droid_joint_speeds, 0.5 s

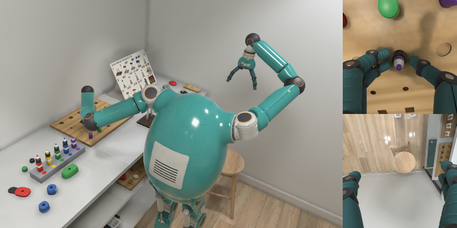R joints 116 51 -51 99 119 -115 -6, 361 -89 1233, 0 0 -100, 0 100 0, 126, tips 0 -75 146, 12 74 147, -12 74 147. L joints -42 40 58 97 -114 94 124, -16 677 819, 0 -1 -100, -98 19 0, 29, tips 0 24 145, 12 -23 146, -12 -22 146. Torso joints 474. Base. Camera -1047 -434 1896, 74 39 -55, 52 -85 9

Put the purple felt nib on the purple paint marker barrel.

[0.00, 0.00, 0.00, 0.00, 0.00, 0.00, 0.00, 0.00, 0.000, 0.000, 0.000, 0.000, 0.000, 0.000, 0.000, 0.000, 0.000, 0.01, 0.00, -0.01, -0.01, -0.01, -0.01, 0.00, 0.84, 0.000, -0.011, 0.000, 0.000, 0.013, 0.000, 0.000, 0.010, 0.000, 0.000, 0.000, 0.000, 0.000]
